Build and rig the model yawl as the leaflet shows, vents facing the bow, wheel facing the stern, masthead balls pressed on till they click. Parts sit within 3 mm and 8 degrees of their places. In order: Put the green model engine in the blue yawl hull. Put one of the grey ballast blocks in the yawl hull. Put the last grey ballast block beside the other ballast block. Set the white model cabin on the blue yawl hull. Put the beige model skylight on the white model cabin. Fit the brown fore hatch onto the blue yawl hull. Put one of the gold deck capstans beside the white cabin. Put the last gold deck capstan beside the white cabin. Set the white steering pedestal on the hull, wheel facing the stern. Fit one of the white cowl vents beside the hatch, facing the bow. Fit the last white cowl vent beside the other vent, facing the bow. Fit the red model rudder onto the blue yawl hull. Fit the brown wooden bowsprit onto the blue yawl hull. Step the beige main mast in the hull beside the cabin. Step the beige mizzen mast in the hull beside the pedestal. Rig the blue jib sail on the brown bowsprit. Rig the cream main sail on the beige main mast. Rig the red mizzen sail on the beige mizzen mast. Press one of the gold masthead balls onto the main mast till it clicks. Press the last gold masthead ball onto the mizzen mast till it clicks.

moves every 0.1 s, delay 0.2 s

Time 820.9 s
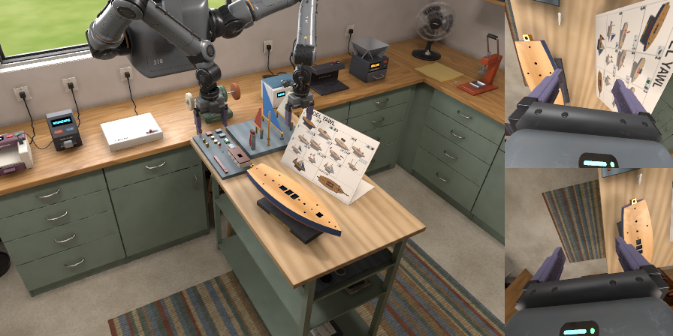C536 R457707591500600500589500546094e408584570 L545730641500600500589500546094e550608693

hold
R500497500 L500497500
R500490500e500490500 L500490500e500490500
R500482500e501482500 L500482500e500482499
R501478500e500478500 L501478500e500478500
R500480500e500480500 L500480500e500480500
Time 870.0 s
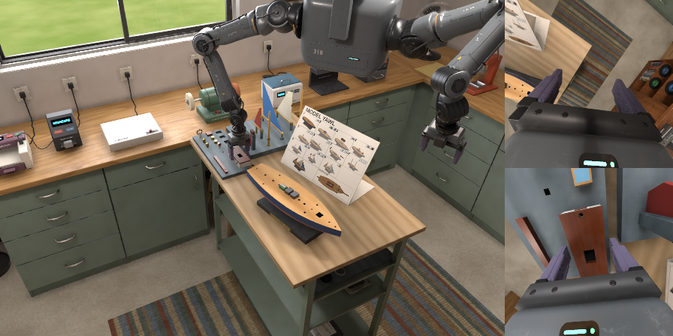C536 R479796669500600500589500546074e448657679 L647693531520594528577503436094e677577546

R500500500500500500490
R500500500500500500490
R500500500500500500490
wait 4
R500494500
R500486500
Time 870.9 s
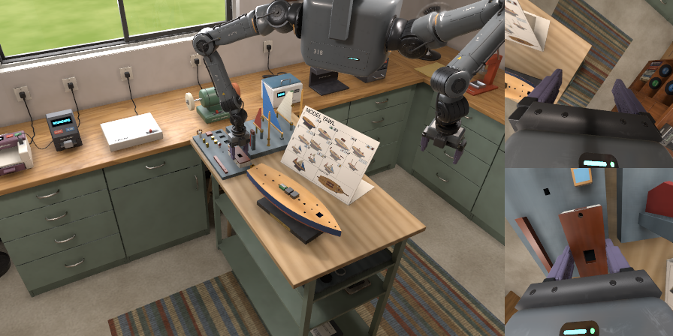C536 R479796669500600499589500546057e448657679 L647693531520594528577503436094e677577546

R499476500
R501469498
R508465488500499500500
R517464476500497500500
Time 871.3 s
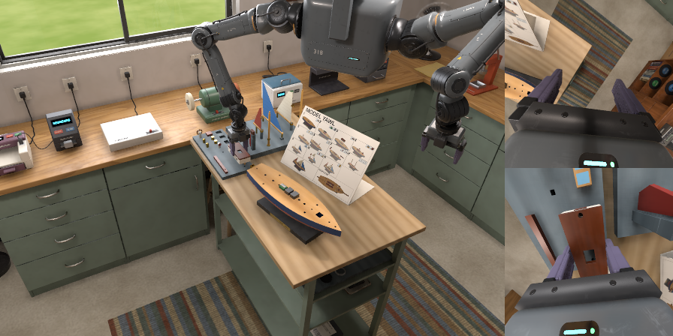C536 R479788669500600500589500546057e446652682 L647693531520594529577503436094e677577546

R522465468500496500500
R524467466500497500500
R524470465500497500500
R525472463500496499500
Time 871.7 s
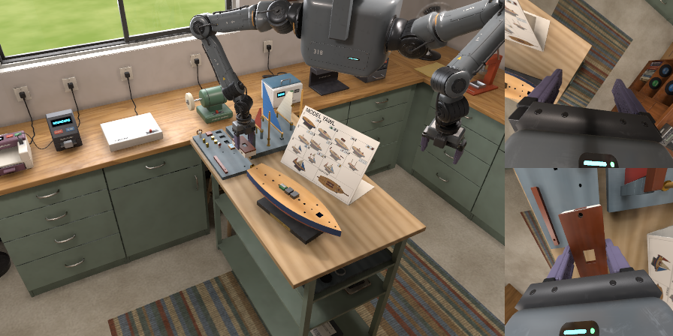C536 R486774660500600499587501549057e445643686 L647693531520594529577503436094e677577546

R525474461501497499500e495512471
R525477460501497500500e495518459
R525481458500497501500e497522449
R526484458500497500500
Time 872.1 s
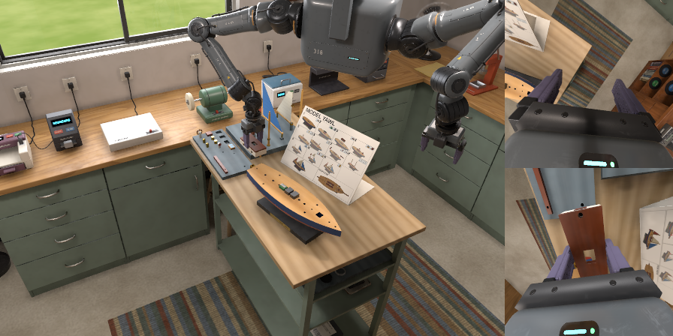C536 R498760641500600500584500554057e444645679 L647693531520594529577503436094e677577546

R526488456500497500500
R526493454501497500500
R526498454501497500500
R526500454500497500500e522515440
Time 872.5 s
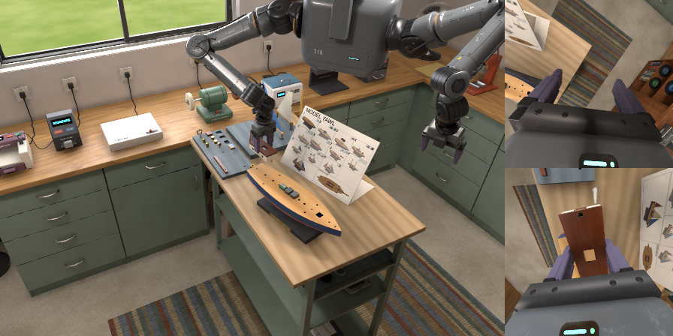C536 R509753622500600499581500558057e444655655 L647693531520594528577503436094e677577546

R526503454500496500500e524512445
R525506454500496500500e526505447
R525509455e527500450
R523511455500499500500e528502458
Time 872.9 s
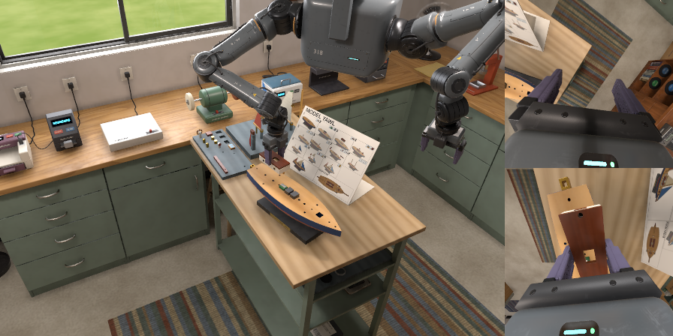C536 R520754601500600500578500562057e453662629 L647693531520594528577503436094e677577546

R521512459e528506468
R519512464
R513510475
R508508486
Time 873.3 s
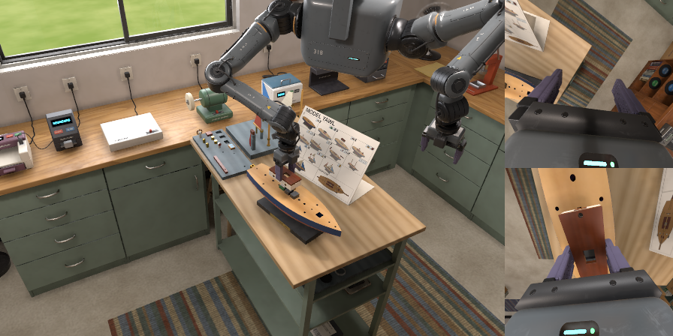C536 R530759582500600500577500564057e465664610 L647693531520594528577503436094e677577546

R503504494
hold
hold
hold
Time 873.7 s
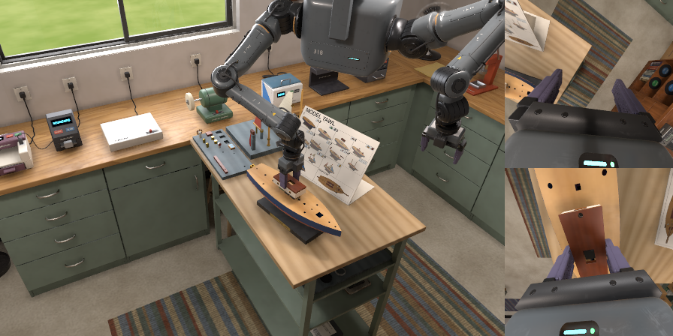C536 R533762577500600500577500564057e471666605 L647693531520594528577503436094e677577546

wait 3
R500503500
R500506500
R500508500
R500508500
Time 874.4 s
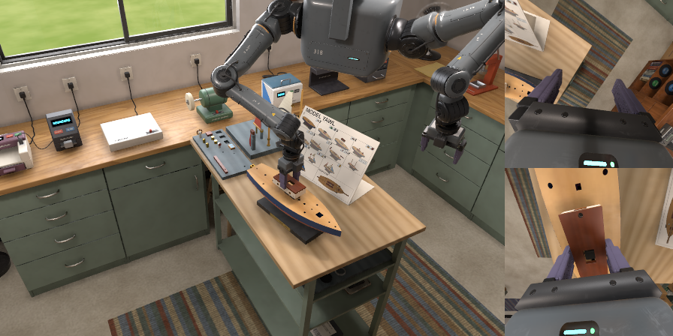C536 R533763576500600500577500563057e471666605 L647693531520594528577503436094e677577546

R500507500
R500505500
R500503500
hold
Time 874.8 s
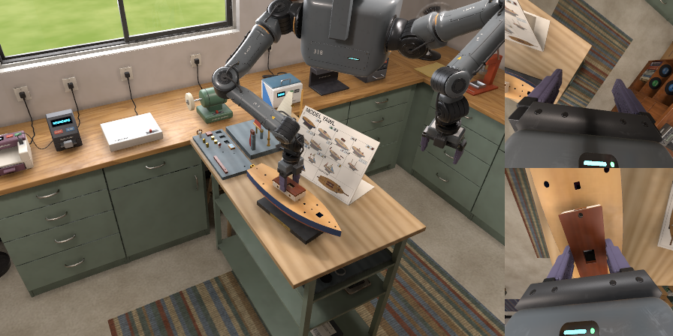C536 R533766576500600500577500563057e471667606 L647693531520594528577503436094e677577546

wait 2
R500501500
R500503500
R500504500
R500504500500500500516
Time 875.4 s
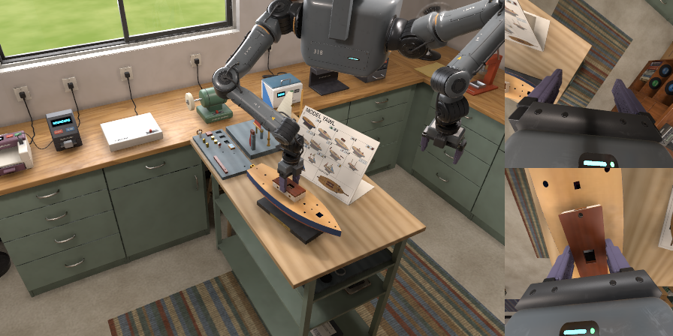C536 R533767576500600500577500564057e472668606 L647693531520594528577503436094e677577546

hold
hold
hold
R500499500
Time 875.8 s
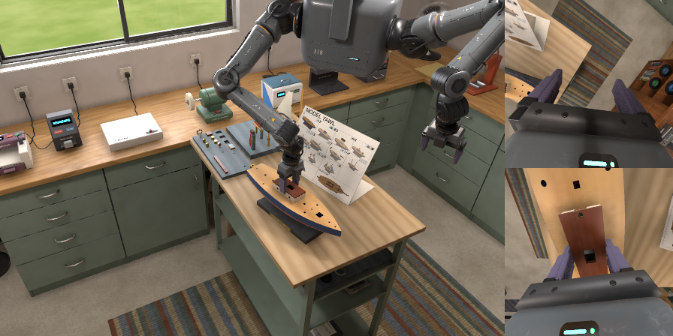C536 R533768576500600500577500563062e472669606 L647693531520594528577503436094e677577546

R500494500
R499487501
R495483508
R490482518500500500465
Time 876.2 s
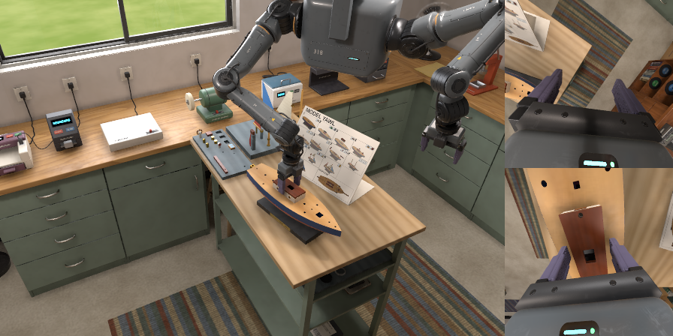C536 R533768576500600500577500564073e472668606 L647693531520594528577503436094e677577546

R484487533500502500500e477491519
R478493543500503500500
R475498548500503500500
R475500549500503500500
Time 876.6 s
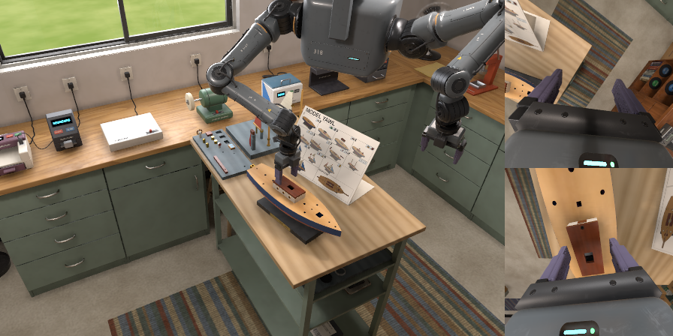C536 R529760585500600500578500563073e465665611 L647693531520594528577503436094e677577546

R475502548500503500500
R474505547500503500500
R474508546500503500500e479488550
R474510547501503500500
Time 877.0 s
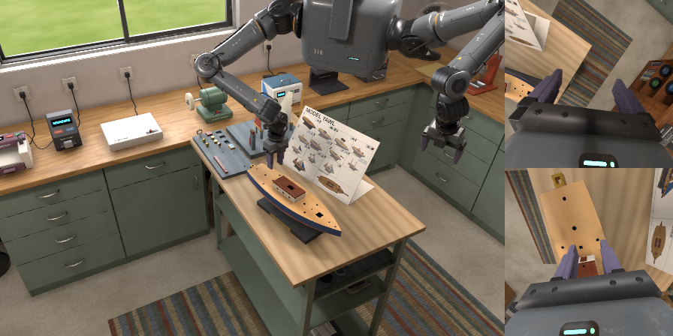C536 R518760606500600499581500559038e452662630 L647693531520594529577503436094e677577546

R474513546500503500500
R474515545500503500500
R473517544500503500500
R474517543500503500500
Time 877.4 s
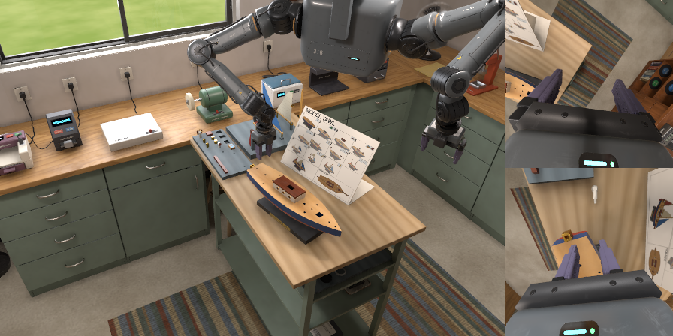C536 R508764624500600500583500556038e445657654 L647693531520594528577503436094e677577546

R474518544500503500500
R474518544499503500500
R474518544499502500500
R475517544500502500500
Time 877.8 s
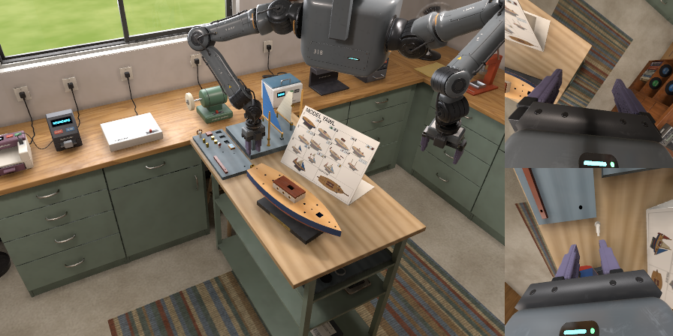C536 R495772646500600501586500551038e444650674 L647693531520594529577503436094e677577546

R475516544500503500500e505492523
R475515545500503500500
R475514547
R475514544
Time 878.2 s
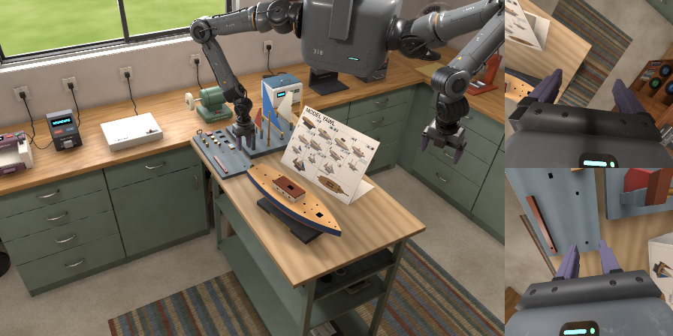C536 R484780666500600500588500548038e446645685 L647693531520594528577503436094e677577546

R477513543
R480510538
R486508527
R492506516
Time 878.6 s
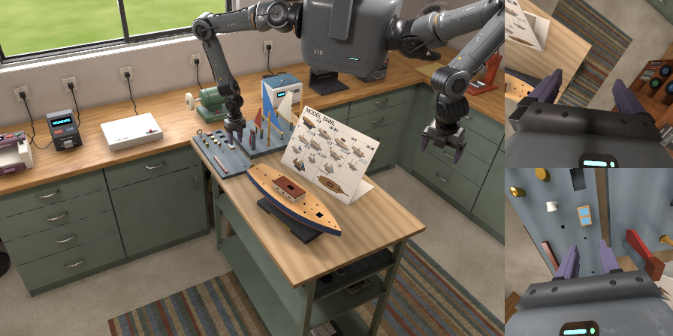C536 R473786686500600500589500547038e447645690 L647693531520594529577503436094e677577546

R496503506
R499501502
hold
hold
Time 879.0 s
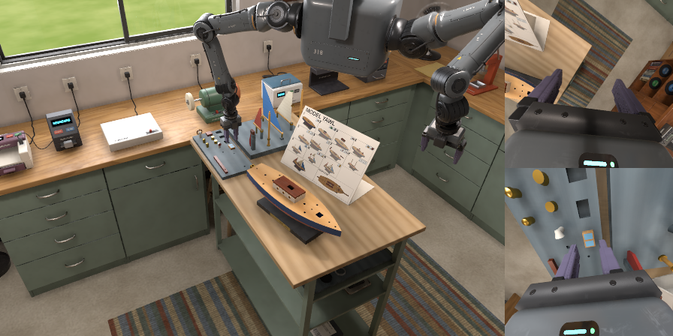C536 R469789694500600500589500546038e448646690 L647693531520594528577503436094e677577546

R500505500
R500512500
R501519499
R500523499
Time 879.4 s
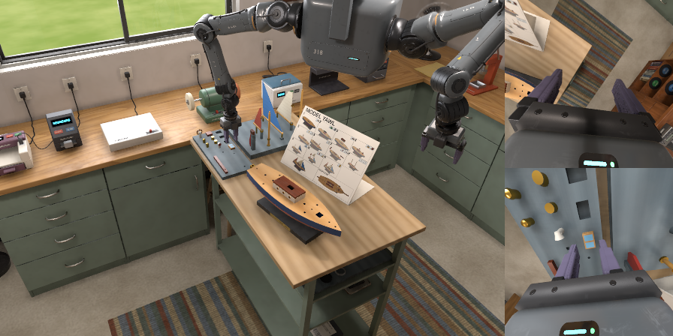C536 R469790695500600500589500547038e448647690 L647693531520594528577503436094e677577546

R500520500
R500513501
R500506501
hold
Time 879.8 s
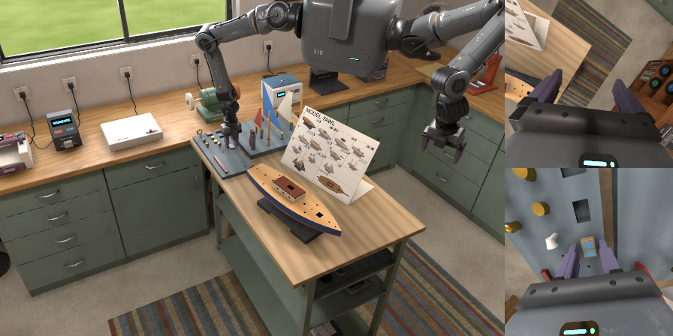C536 R469799694500600500589500546038e450656687 L647693531520594528577503436094e677577546

hold
R500499500499500500462
hold
hold
hold
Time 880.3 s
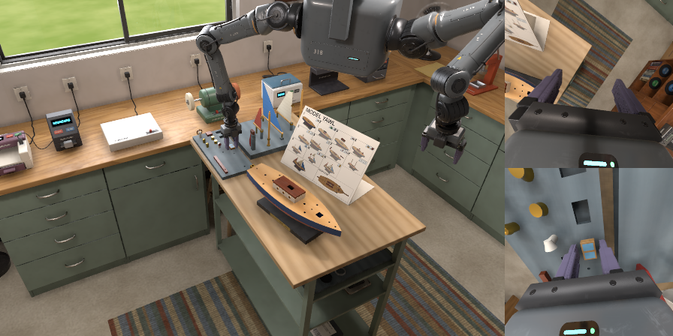C536 R469800694500600499589501546038e450657686 L647693531520594528577503436094e677577546

hold
hold
hold
hold
hold
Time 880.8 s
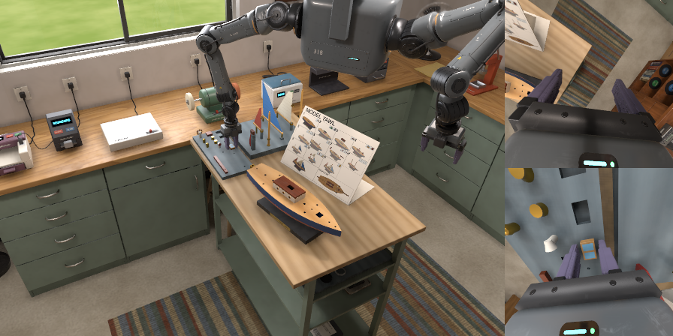C536 R469800694500600499589501546029e450657686 L647693531520594528577503436094e677577546

hold
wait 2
R500494500
R500487499
R500475498
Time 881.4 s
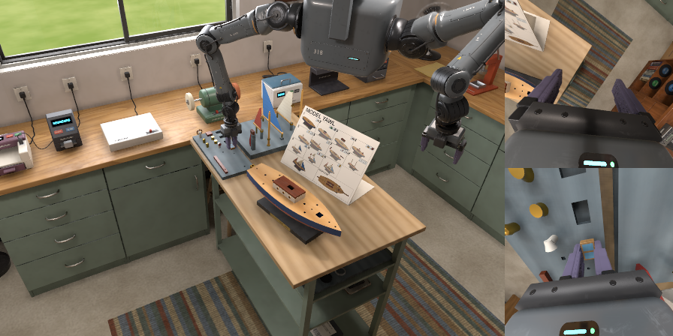C536 R469800694500600499589501546023e450657686 L647693531520594528577503436094e677577546

R503468495
R511472481
R521482463500499499500
R526487455500497499500
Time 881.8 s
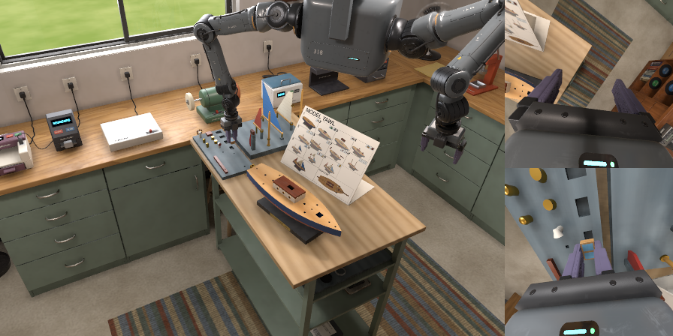C536 R470788693499600500589501546023e448647690 L647693531520594529577503436094e677577546

R525487456500497500500
R525486457500498500500
R525486456500498500500
R525485456500498500500
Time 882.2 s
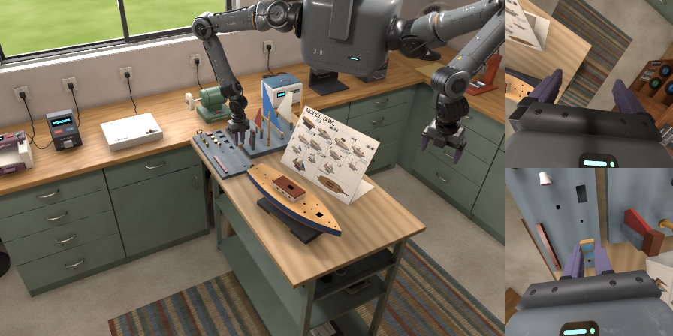C536 R481782674500600499587500549023e447644690 L647693531520594529577503436094e677577546

R525484457500497500500
R525483457500497500500
R525483457500498500500
R525483457501497500500e497517468
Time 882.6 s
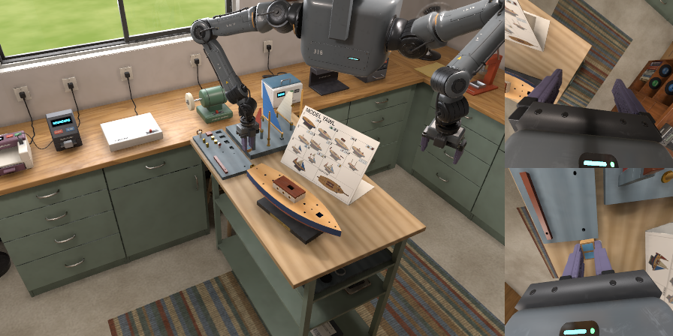C536 R491775654500600499585501553023e446647685 L647693531520594528577503436094e677577546

R524482458501497500500e499519462
R524482457500497500500e501520459
R525483458500497500500e505522453
R524485457501497500500
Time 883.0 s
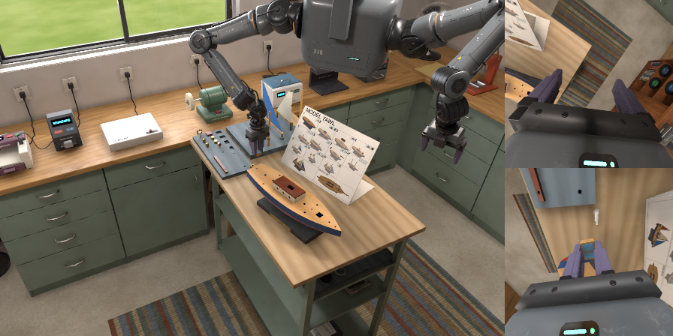C536 R502767635500600499583501556023e445654672 L647693531520594528577503436094e677577546

R524487456501497500500
R525489456501497500500
R525491455500497500500
R525493454500497500500e521505441
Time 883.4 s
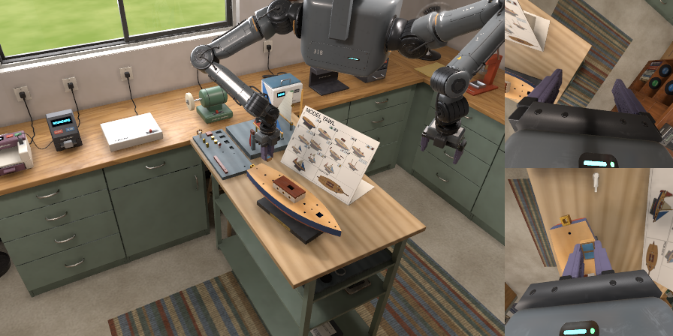C536 R513760615500600499580500560023e448664650 L647693531520594528577503436094e677577546

R525495455500497500500e522492435
R524497454e524486439
R524498454e527486446
R522500458e527491458
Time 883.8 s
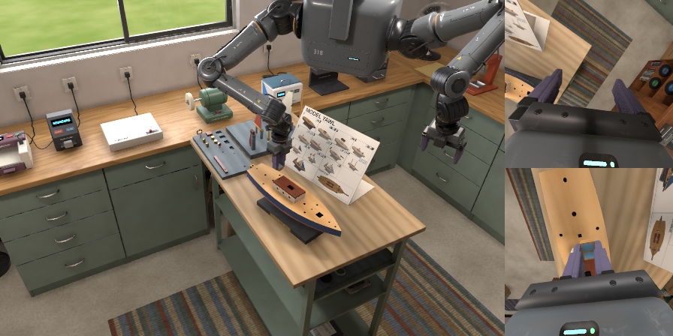C536 R524757595500600499577500563023e457666624 L647693531520594528577503436094e677577546

R519501463500500500500
R514503474
R509503485
R503502494
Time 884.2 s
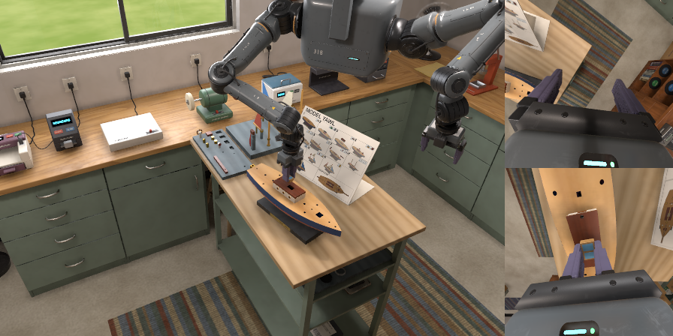C536 R532757579500600500577500563023e468662605 L647693531520594528577503436094e677577546

R501500498
hold
hold
hold
hold
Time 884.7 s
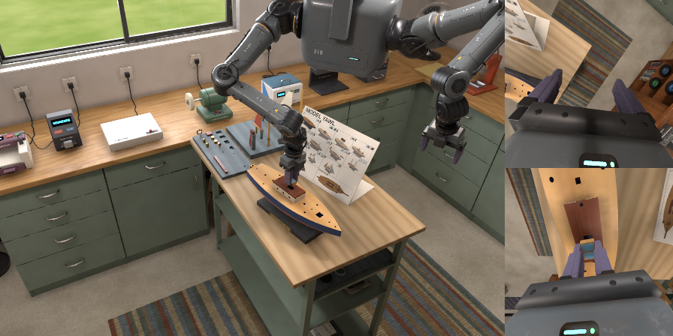C536 R534758574500600499577500563023e471663602 L647693531520594528577503436094e677577546

hold
R500504500
R500508500
R500510500
R500510500
R500509500
